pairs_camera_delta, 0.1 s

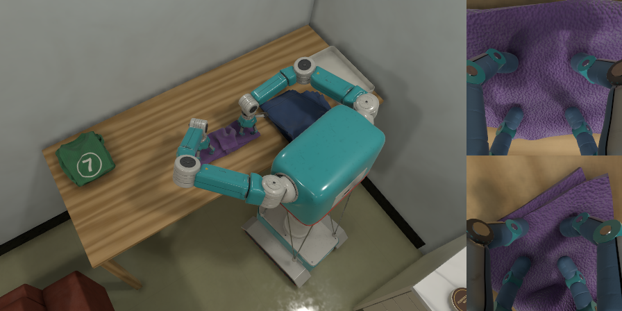R 67 -127 1828, 0 47 89, -59 71 -38, 41, tips 0 -27 123, 27 0 122, 0 27 123, -28 0 123. L -147 -22 1772, 0 47 88, 24 -86 45, 65, tips 0 39 123, 39 0 123, 0 -39 123, -39 0 123. Base. Camera 2351, 0 -47 -88

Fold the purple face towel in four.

R: position x=+4 y=+0 z=+4 rotation rx=+0.0 ry=+0.2 rz=-0.1 grip=+2 thumb thumb_x=+0 thumb_y=+0 thumb_z=+0 index index_x=+0 index_y=+0 index_z=+0 middle middle_x=+0 middle_y=+2 middle_z=+1 ring ring_x=+0 ring_y=+0 ring_z=+0 | L: position x=-5 y=+4 z=+0 rotation rx=-0.1 ry=+0.0 rz=+0.0 grip=+1 thumb thumb_x=+0 thumb_y=+1 thumb_z=+1 index index_x=+1 index_y=+0 index_z=+0 middle middle_x=+0 middle_y=+0 middle_z=+0 ring ring_x=+0 ring_y=+0 ring_z=+0 | base forward=+0 left=+0 turn_left=+0.0
